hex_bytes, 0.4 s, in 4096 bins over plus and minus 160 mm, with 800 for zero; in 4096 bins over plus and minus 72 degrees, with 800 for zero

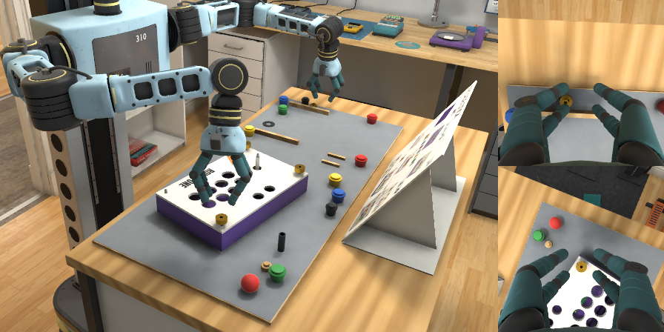R -37 530 771, -4 94 -34, -99 0 12, 35, tips 19 -25 131, 19 26 131, -19 26 131, -19 -25 131. L 269 619 1497, 8 98 18, 89 1 -46, 34, tips 18 25 131, 19 -25 131, -19 -25 131, -19 25 131. Base. Camera 679, 2 52 86, 100 -3 0

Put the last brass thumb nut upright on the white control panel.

800800800800800800B0C80080080080080080080080080080080080085555279E8A88BD54EA4D8008278008007DA8018007DA801800826801800800800
